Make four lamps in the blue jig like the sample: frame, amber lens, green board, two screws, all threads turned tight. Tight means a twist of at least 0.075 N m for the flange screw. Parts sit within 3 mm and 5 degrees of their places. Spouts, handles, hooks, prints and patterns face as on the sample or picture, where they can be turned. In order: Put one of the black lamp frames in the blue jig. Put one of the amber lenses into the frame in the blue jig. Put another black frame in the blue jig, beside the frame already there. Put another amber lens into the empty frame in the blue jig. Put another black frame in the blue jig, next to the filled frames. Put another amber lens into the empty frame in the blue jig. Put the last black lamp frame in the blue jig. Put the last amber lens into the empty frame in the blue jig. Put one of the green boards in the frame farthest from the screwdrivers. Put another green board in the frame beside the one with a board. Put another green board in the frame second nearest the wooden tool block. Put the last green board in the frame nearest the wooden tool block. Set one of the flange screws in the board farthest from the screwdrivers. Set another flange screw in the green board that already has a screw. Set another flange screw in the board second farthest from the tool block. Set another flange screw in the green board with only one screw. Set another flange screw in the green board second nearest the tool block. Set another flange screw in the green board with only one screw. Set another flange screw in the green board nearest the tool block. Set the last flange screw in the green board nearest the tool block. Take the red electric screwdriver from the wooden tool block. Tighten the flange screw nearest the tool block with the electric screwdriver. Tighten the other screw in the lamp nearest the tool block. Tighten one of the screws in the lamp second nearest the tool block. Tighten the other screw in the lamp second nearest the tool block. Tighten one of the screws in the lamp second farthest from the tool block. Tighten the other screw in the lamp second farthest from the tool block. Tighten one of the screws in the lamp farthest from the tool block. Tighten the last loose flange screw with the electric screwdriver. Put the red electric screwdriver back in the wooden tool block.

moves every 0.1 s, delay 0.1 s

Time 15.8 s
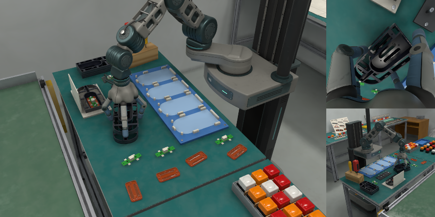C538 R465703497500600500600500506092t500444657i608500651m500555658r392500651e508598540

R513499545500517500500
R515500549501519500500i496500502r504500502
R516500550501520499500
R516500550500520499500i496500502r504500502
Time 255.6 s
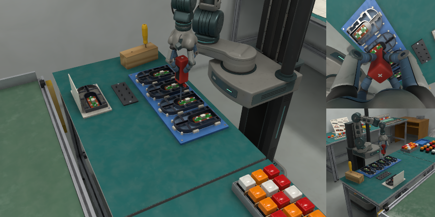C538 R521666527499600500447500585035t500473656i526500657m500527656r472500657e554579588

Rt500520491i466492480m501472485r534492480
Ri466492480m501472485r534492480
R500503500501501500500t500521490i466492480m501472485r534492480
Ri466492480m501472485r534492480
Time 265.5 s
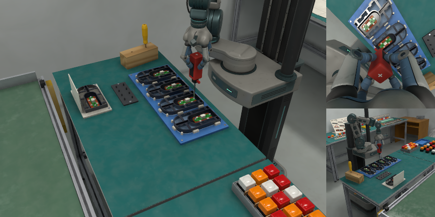C538 R535666534500600499450500587035t500473656i526500657m500527656r472500656e557581600

R500503501500501500500i466492480m502473486r533491481
Ri466492480m502473486r533491481
Ri466491480m502473486r533491481
R500504500i466491480m502473486r533491481
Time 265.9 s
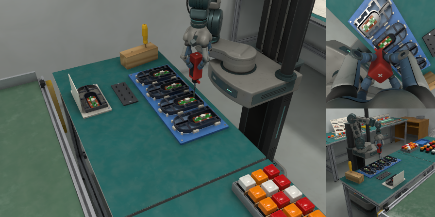C538 R535666534500600499451500587035t500473656i526500657m500527656r472500656e557581600

Ri466491480m502473486r533491481
R500499500500500500500i466491480m502473486r533491481
Ri466491480m502473486r533491482
Ri465492479m502473486r533491481
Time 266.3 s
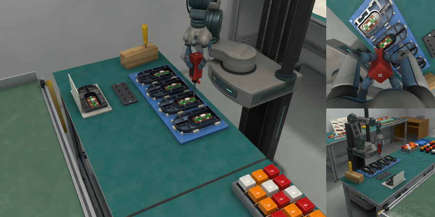C538 R535666534500600500449500586035t500473656i526500657m500527656r472500656e557581600

Ri465492479m502473486r533491481
Ri466491479m502473486r533491481
Ri466491479m502473486r533491481
R500499500500501500500i465491479m502473486r533491481
R500500500500494500500i465491479m502473486r533491481
R500500500500486500500i465491479m502473486r533491481
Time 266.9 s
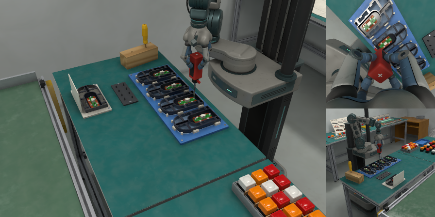C538 R535666534500600500449500586035t500473656i526500657m500527656r472500656e557581600

R500499500500482500500i466491480m502473486r533491482
R500499500500483500500i466491480m502473486r533491482
R500496500500489500500i465491479m502473486r533491481
R500493499i465492479m502473486r533491481
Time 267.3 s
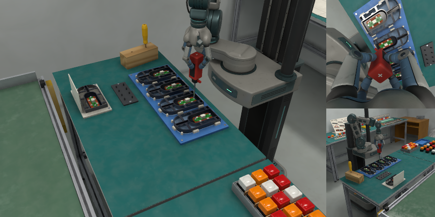C538 R535666534500600500430500572035t500473656i526500657m500527656r472500656e557581600

R500488497t500522490i465491479m502473486r533491481
R502485496500501500500i465491479m502473486r533491481
R506488489500502500500t500521490i465491479m502473486r533491481
R510495481500503500500i465491479m502473486r533491481
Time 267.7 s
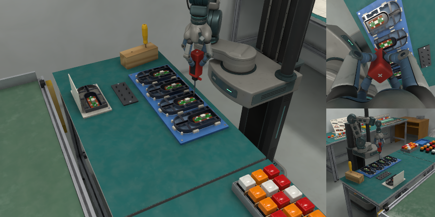C538 R535662533500600500428500569035t500473656i526500657m500527656r472500656e557581601

R514499470500505500500t500522489i465491479m502473486r533491481
R518499464500506500500i465491479m502473486r533491481
R520499461500506500500i465491479m502473486r533491481
R519499462500506500500t500521490i465491479m502473486r533491481
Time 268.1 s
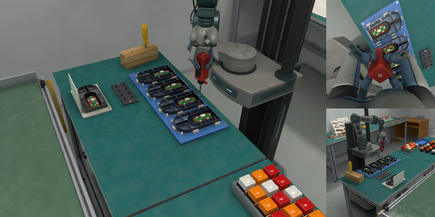C538 R541661522500600500433500574035t500473656i526500657m500527656r472500656e550580592

R516500469500505500500i465491479m502473486r533491481
R512500477500504500500i465491479m502473486r533491481
R508501486t500522489i465491479m502473486r533491481
R504502493499501499500i465491479m502473486r533491481
